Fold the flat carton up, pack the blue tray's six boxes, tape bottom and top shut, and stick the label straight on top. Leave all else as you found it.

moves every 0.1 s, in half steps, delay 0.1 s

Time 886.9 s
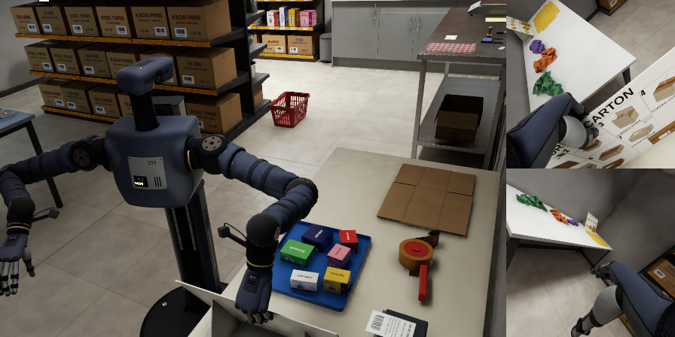C529 R312706472503594466507466406096t515488623i521606624m504606625r487607622l472604602e263677578 L482696423516595527548469582001t515465625i521449626m504449626r487450622l472449609e517666499

Lt500503499i500493501m500495500r500495500l500495500
Lt500510500i500484500m500488500r500483501l499487500
L500498500t500517500i500476497m500484500r500481500l499483500
L500498500t500518500i500472496m500483500r501481499l500479500
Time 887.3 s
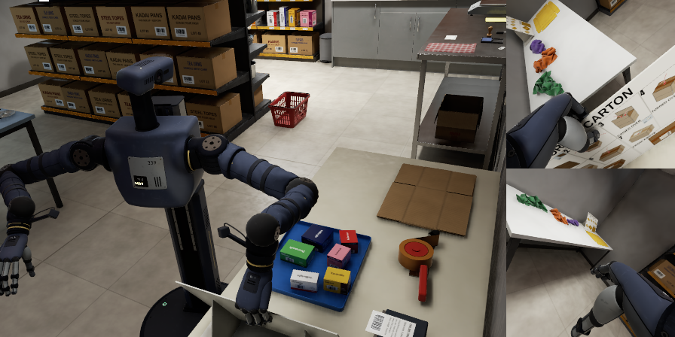C529 R313706472503594466507466406096t515488623i521606624m504606625r487607622l472604602e263677578 L482696423516595527548469582018t515473624i521440627m504440625r487437623l472438609e517666499

Lt500510500i500483499m500485500l500485500
Li500494501m500490500r500492499l501490500
Li500501502
hold
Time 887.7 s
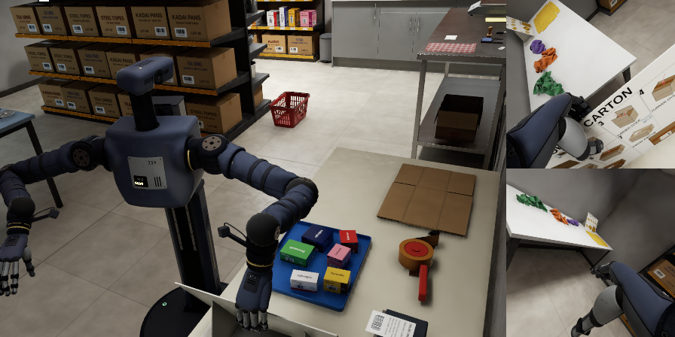C529 R312706472503594466507466406096t515488623i521606624m504606625r487607622l472604602e263677578 L482696423516595526548469582051t514486624i521419625m504422625r488422621l472419609e517666499

hold
hold
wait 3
L499496498
L495474491
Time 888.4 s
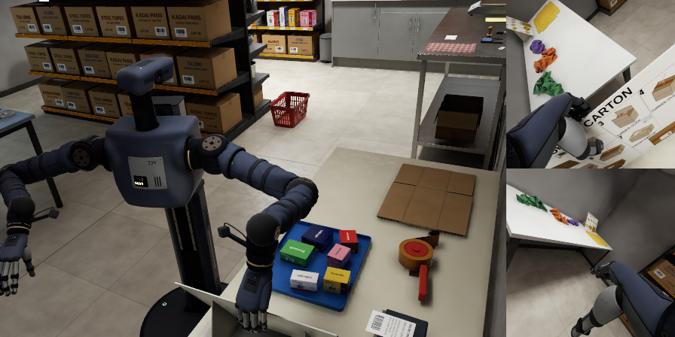C529 R313706473503594466507466406096t515488623i521606624m504606625r487607622l472604602e263677578 L482696423516595527548469582051t514486624i521420626m504421626r488420621l472418609e517666499

L488450485500498500500
L484440480500496500500e476476470
L484440480500496500500
L484440480500496500500
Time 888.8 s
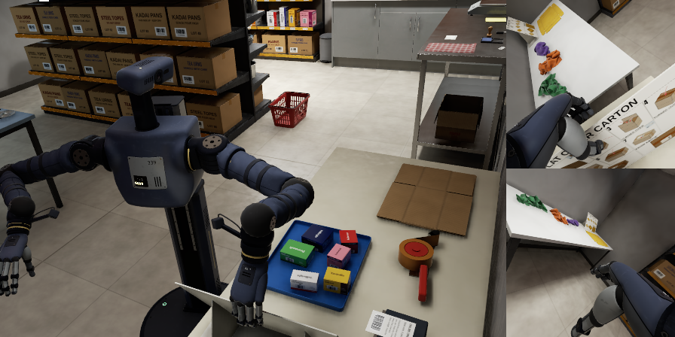C529 R312706472503594466507466406096t515488623i521606624m504606625r487607622l472604602e263676578 L480684419515595527546469583051t514486624i521420626m504421626r488420621l472418609e512662493

L485444482500496500500
L491464488
hold
hold
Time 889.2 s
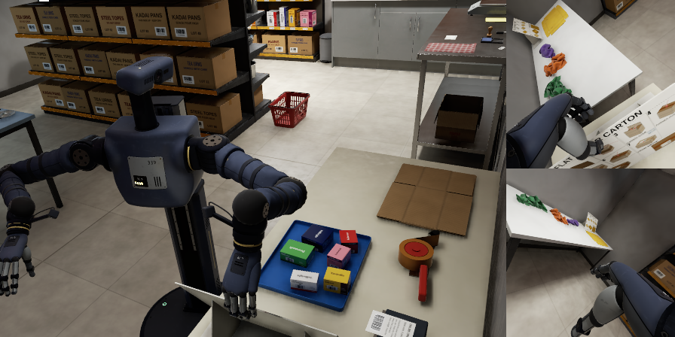C529 R312706472503594466507466406096t515488623i521606624m504606625r487607622l472604602e263677578 L477676417514595527545469584051t514486624i521420626m504421626r488420621l472418609e508659488

hold
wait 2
L500500500
L502500499
hold
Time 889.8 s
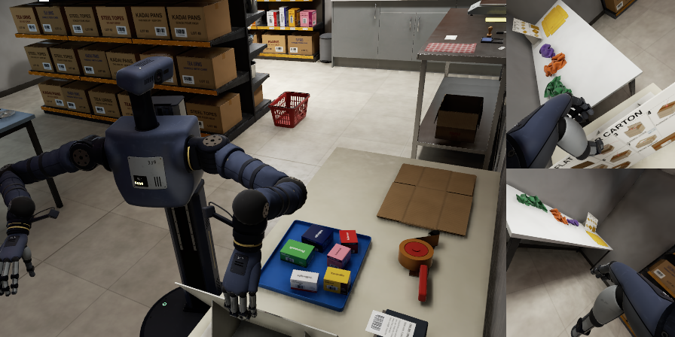C529 R312706472503594466507466406096t515488623i521606624m504606625r487607622l472604602e263677578 L478677417514595527545469584051t514486624i521420626m504421626r488420621l472418609e508659488

hold
hold
B498500499
B492500497
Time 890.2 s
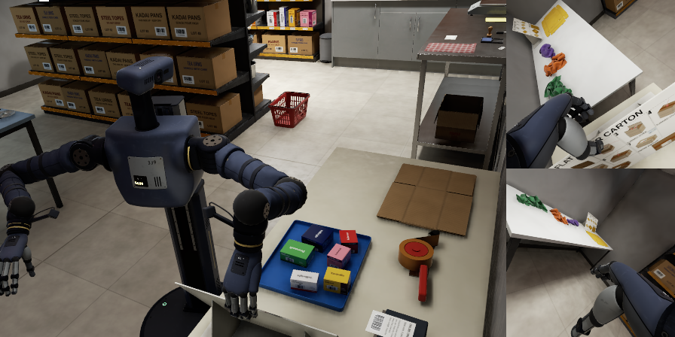C529 R312706473503594466507466406096t515488623i521606624m504606625r487607622l472604602e263676578 L478677417514595527545469584051t514486624i521420626m504421626r488420621l472418609e508659489

B482500492
B473500487
B464501482
B456501478
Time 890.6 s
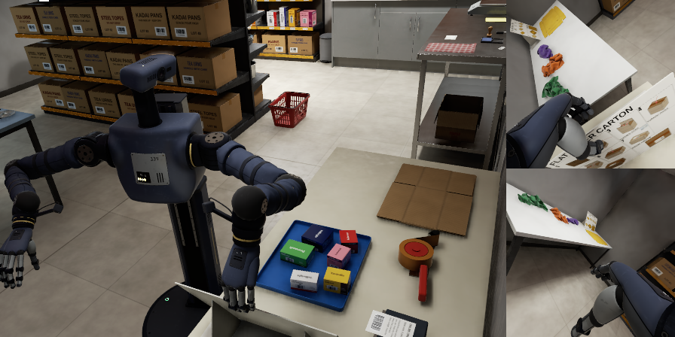C529 R312706486502594466504466406096t515488623i521606624m504606625r487607622l472604602e265677593 L475677425515595527547469583051t514486624i521420626m504421626r488420621l472418609e508659496

L497498503 B449501477
B443502476
R501498504 B438502473
B434502473
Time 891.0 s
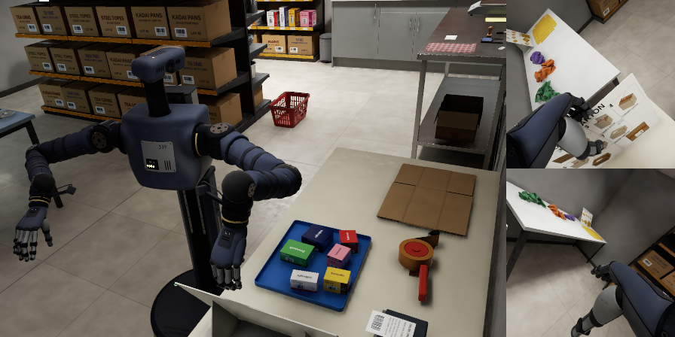C529 R310706516499594466497466406096t515488623i521606624m504606625r487607622l472604602e272676627 L468677443517595526553469579051t514486624i521420626m504421626r488420621l472418609e507659512

B431502472
L502500499 B430502471
B430502471
B432502472
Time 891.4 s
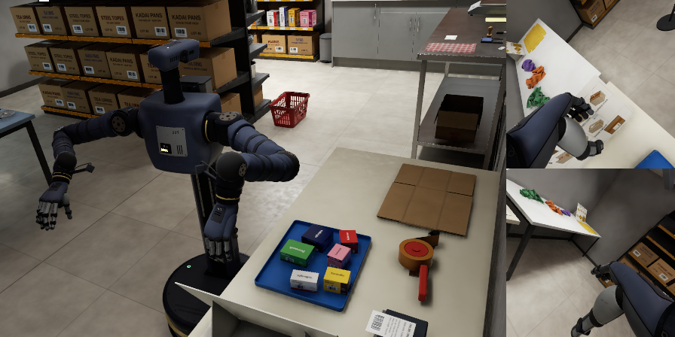C529 R312706554496594466489465407096t515488623i521606624m504606625r487607622l472604602e284676667 L464677468519595524560469574051t514486624i521420626m504421626r488420621l472418609e508659532

L500500500 B435502473
B438502475
B443502477
B450501480
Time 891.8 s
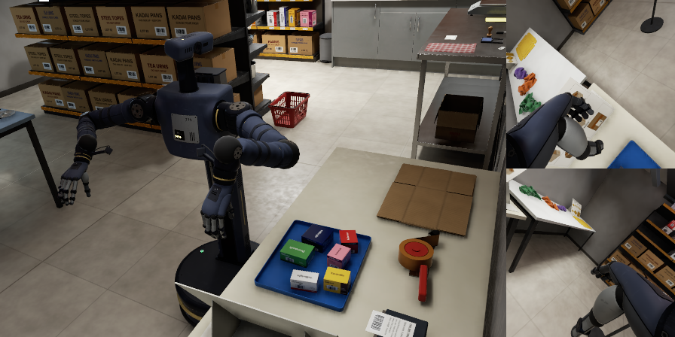C529 R317706588493594466481465408096t515488623i521606624m504606625r487607622l472604602e298676703 L461676489521595522566469569051t514486624i521420626m504421626r488420621l472418609e509659550

B457501484
L502504495 B465501486
B473501489
R499502496 B483501494
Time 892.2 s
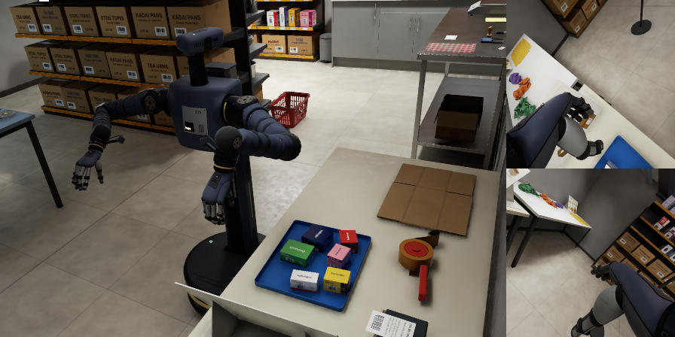C529 R320706606492594466477465409096t515488623i521606624m504606625r487607622l472604602e305676720 L460677501522595521569470566051t514486624i521420626m504421626r488420621l472418609e511659559

B492501498
B496500504
B493500513
B486500524
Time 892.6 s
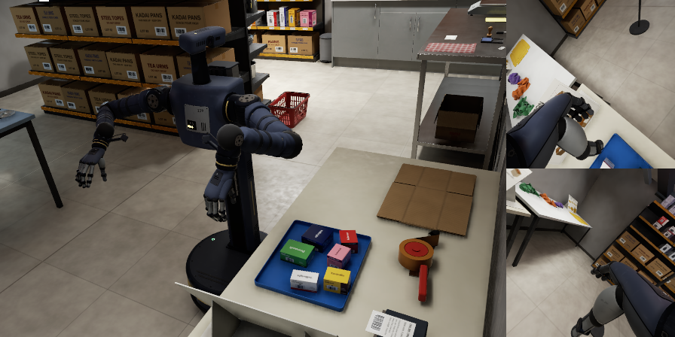C529 R323706608492594467478466409096t515488623i521606624m504606625r487607622l472604602e308676724 L464677504522595522568469566051t514486624i521420626m504421626r488420621l472418609e515659564

R505496502 B480500535
L507494508 B474499547
B468499557
L504500501 B464498564
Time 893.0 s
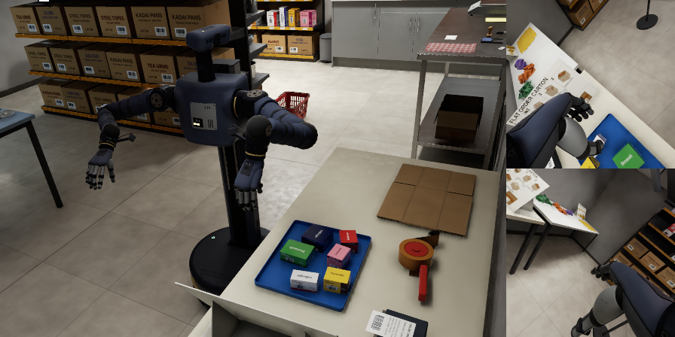C529 R338706604497594466490466407096t515488623i521606624m504606625r487607622l472604602e308677716 L491677519519595524559469575051t514486624i521420626m504421626r488420621l472418609e534659585

B460498570
R501498502 B457497576
B455497579
R501498502 L501498504 B454496582
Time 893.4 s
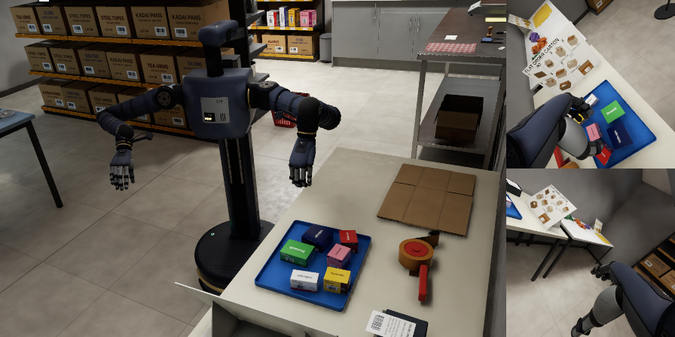C529 R365706600504594466510466407096t515488623i521606624m504606625r487607622l472604602e311678704 L532677551513595528541469586051t514486624i521420626m504421626r488420621l472418609e560659624

B453496581
B454496579
B456497575
B458497571
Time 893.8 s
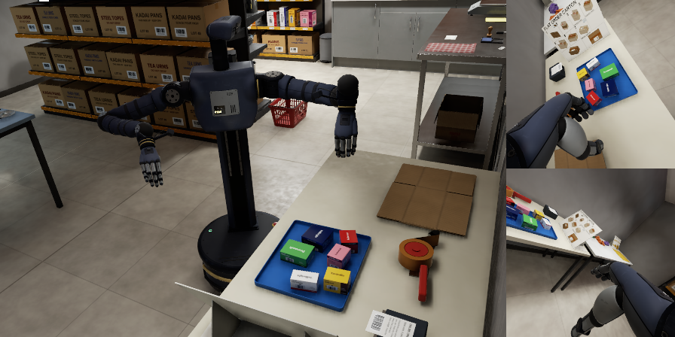C529 R394706603512594468532466412096t515488623i521606624m504606625r487607622l472604602e317678691 L568677596506595530520470593051t514486624i521420626m504421626r488420621l472418609e578659673

L497500497 B461497566
B466498559
B471498548
L496500495 B476498539
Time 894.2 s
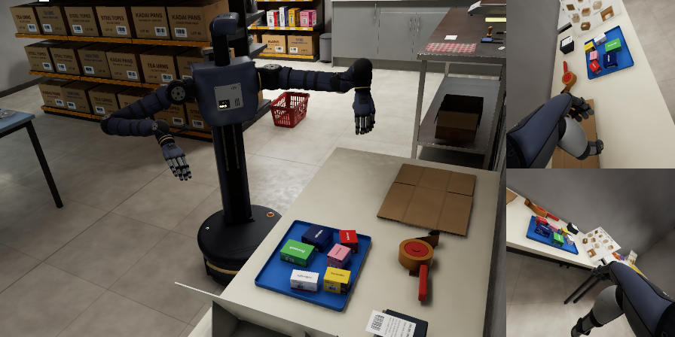C529 R415706611517594470548466419096t515488623i521606624m504606625r487607622l472604602e324678682 L588677634501595530503470595051t514486624i521420626m504421626r488420621l472418609e583659712

R497502497 B482499529
B489499517
R497502497 L498502494 B496499508
B502499507
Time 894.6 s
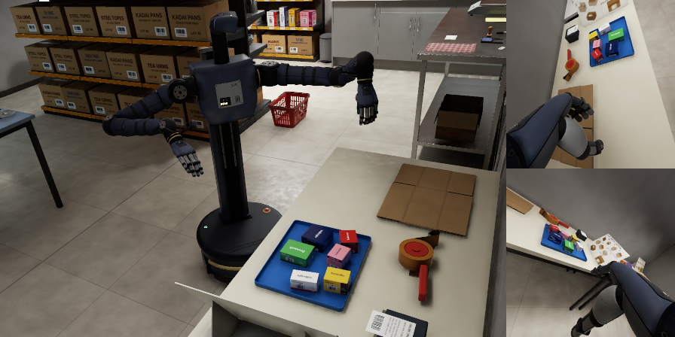C529 R421706614519594471553465422096t515488623i521606624m504606625r487607622l472604602e326677680 L592676648499595530497470595051t514486624i521420626m504421626r488420621l472418609e583659725

L500502494 B509499515
B516500527
R504500499 L504502501 B522500540
L507504502 B528501550
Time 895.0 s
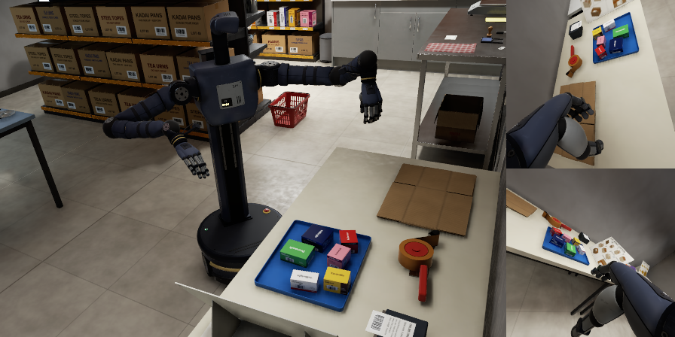C529 R432706607521594473557465426096t515488623i521606624m504606625r487607622l472604602e333677667 L600676652497595530491469595051t514486624i521420626m504421626r488420621l472418609e586659728

B533501559
R504500499 B538502567
L502500499 B542502573
L503500503 B545503578
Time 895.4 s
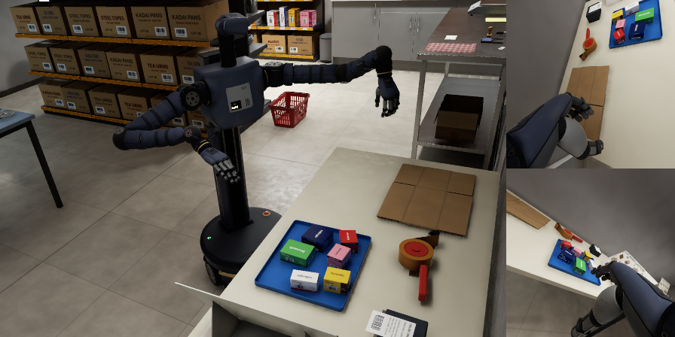C529 R465706592526594477570465438096t515488623i521606624m504606625r487607622l472604602e357677633 L622676668492595529473469591051t514486624i521420626m504421626r488420621l472418609e594659740

B546503581
B547504583
B547504582
R501500502 B546504579
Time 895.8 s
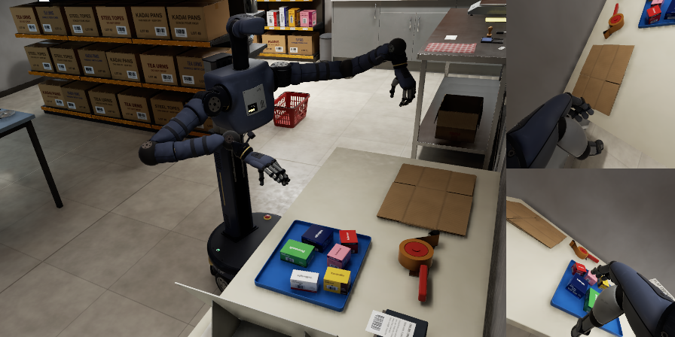C529 R511706583531594484583466456096t515488623i521606624m504606625r487607622l472604602e395677597 L645677694485595527452469582051t514486624i521420626m504421626r488420621l472418609e600659758

R501500502 B544504574
B541503569
L498500501 B537503561
B532502552
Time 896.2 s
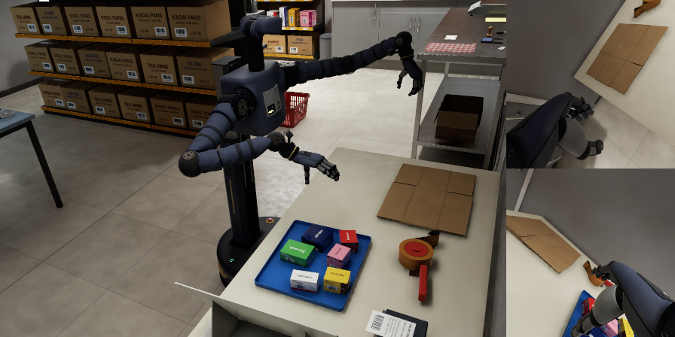C529 R552706584533594491590466475096t515488623i521606624m504606625r487607622l472604602e436678573 L660677721479595523436469571051t514486624i521420626m504421626r488420621l472418609e603659774

R496498501 L498498501 B526502543
L497498499 B519501532
R496498499 B513501521
L495496498 B507501509
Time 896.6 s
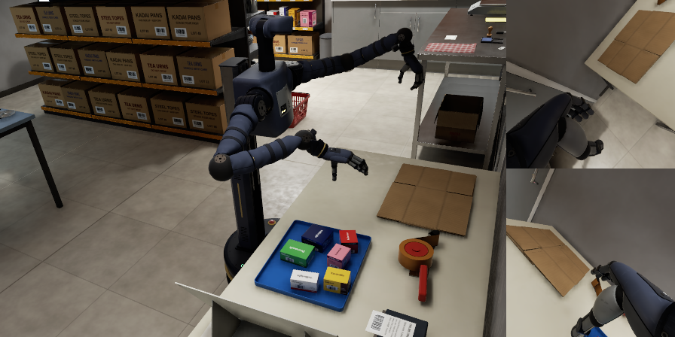C529 R572706588534594494593466484096t515488623i521606624m504606625r487607622l472604602e457677565 L665677735477595520429469564051t514486624i521420626m504421626r488420621l472418609e602659782

R495500498 L497496497
hold
hold
hold
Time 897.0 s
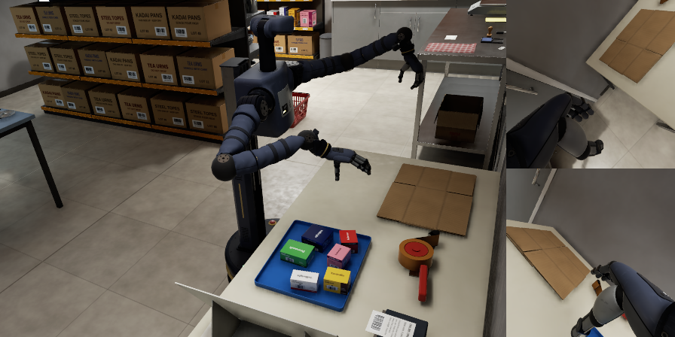C529 R572706587534594494593466484096t515488623i521606624m504606625r487607622l472604602e458677565 L665677735477595520429469563051t514486624i521420626m504421626r488420621l472418609e603659781

hold
R515516507500504500500t500505501i500495501m500494500r500494500l500496502 L496526461497506499500t501505500i500495500m500494500r500495500l500495500 B500500500
R528532513499508498500t500512501i500488501m500488500r500488500l500491505 L490552421494512496500t501513500i500487500m500486500r500486500l500488498
R536538517499510496500t500512501i500486501m500488500r500488500 L490566402494514494500t500521500i500480500m500479500r500479500l500483495
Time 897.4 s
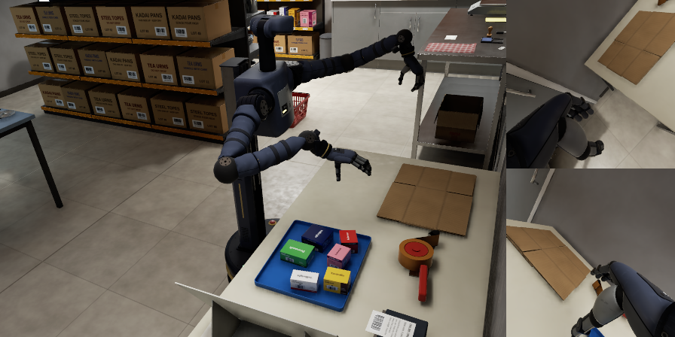C529 R575709589534594493592465482090t515494624i521599626m504600625r488600622l472600605e462685566 L664682727479596519431472567063t515492625i521414626m504414626r487414622l472411609e604662779

R536538517499510498500t500512500i500489500m500488500r500488500l501494503 L492564403492514495500t500521499i500483499m500479500r500479500l500486494
R535538519499510498500t500512500i500489500m500488500r500488500l501491503 L491564405492514496500i500490498l500491495
R533536520499510496500t500512500i500489500m500488500r500488500l501490502 L490562408492514496500i500495498m500495499l500495497
R532536518499510496500t500512500i500489500m500488500r500488500l500489501 L489562406492514495500r500499500
